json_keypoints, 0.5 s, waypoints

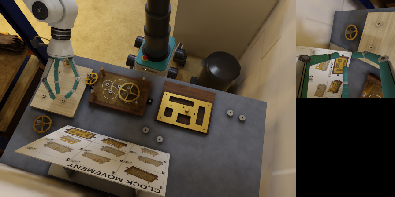R 692 -150 124, 67 4 -74, -72 25 -65, 37, tips 0 -25 199, 22 13 199, -22 12 199. Base. Camera 889 259 872, -36 -13 -93, -34 94 0
{"arm": {"points": [610.7, -154.5, 212.3, 712.3, -157.4, 142.3, 671.1, -143.1, 105.3], "thumb": [0.0, -24.9, 199.2], "index": [21.6, 12.7, 199.0], "middle": [-21.7, 12.3, 199.2]}, "base": [0.0, 0.0, 0.000]}

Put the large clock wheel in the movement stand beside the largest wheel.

{"arm": {"points": [728.0, -201.8, 227.3, 795.3, -204.6, 123.9, 741.8, -201.2, 104.7], "thumb": [0.0, -24.5, 199.1], "index": [21.1, 12.3, 199.0], "middle": [-21.3, 12.3, 199.1]}}
